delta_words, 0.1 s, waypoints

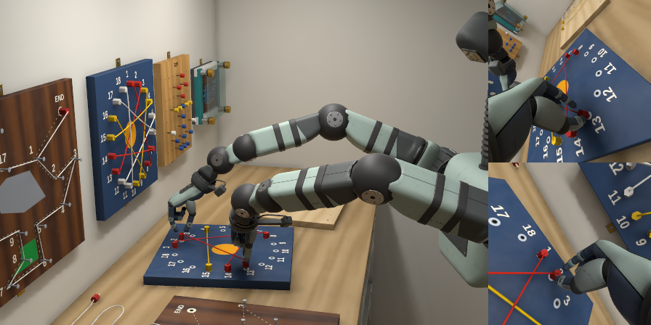R -164 605 1533, -4 100 -1, -100 -4 -6, 4, tips 13 27 105, 13 52 105, 5 36 62, -8 34 56. L -1 604 1365, -2 100 7, 14 7 -99, 9, tips 13 -22 105, 13 -52 105, 5 -36 62, -8 -34 55. Base. Camera 1482, 0 27 96, 100 1 0

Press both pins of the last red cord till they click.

R tipleft 1 close 4t500508500i501492500m500500499r500500500 L away 1 tipnear 1 tipright 1 close 9t500492500i501508500m500499500r500500500 B500500500
